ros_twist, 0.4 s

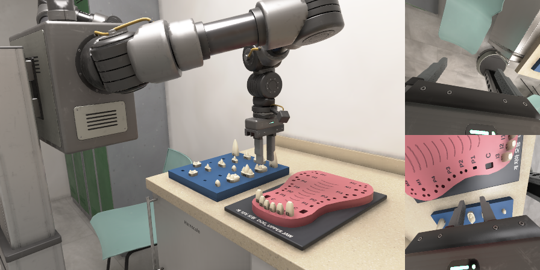R 460 -296 117, 0 0 -100, -100 7 0, 34. L 413 457 268, 0 0 -100, 0 -100 0, 110. Base. Camera -233 -853 400, 62 75 -23, 76 -65 -5

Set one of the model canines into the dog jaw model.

right_twist: {linear: {x: 0.171, y: 0.100, z: 0.026}, angular: {x: 0.00, y: 0.01, z: 0.00}}
right_gripper: {position: 0.034}
left_twist: {linear: {x: 0.000, y: 0.000, z: 0.000}, angular: {x: 0.00, y: 0.00, z: 0.00}}
left_gripper: {position: 0.110}
cmd_vel: {linear: {x: 0.000, y: 0.000}, angular: {z: 0.000}}
